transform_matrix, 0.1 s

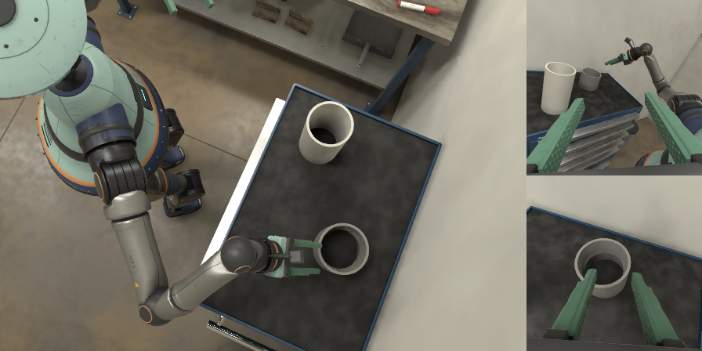R 391 -546 1164, 66 -30 -69, -46 -89 -6, 46. L 332 53 1307, 8 -98 -16, -89 -14 43, 80. Camera 280 -492 2145, 7 17 -98, 93 -36 1
right matrix: 0.593 -0.457 0.663 0.391 -0.353 -0.887 -0.297 -0.546 0.724 -0.058 -0.687 1.164; gripper: 0.046
left matrix: 0.444 -0.893 0.076 0.332 -0.107 -0.137 -0.985 0.053 0.889 0.429 -0.157 1.307; gripper: 0.080

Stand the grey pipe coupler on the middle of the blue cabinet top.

right matrix: 0.615 -0.567 0.547 0.406 -0.455 -0.823 -0.341 -0.562 0.644 -0.039 -0.764 1.127
left matrix: 0.444 -0.893 0.076 0.332 -0.107 -0.137 -0.985 0.053 0.890 0.429 -0.156 1.307
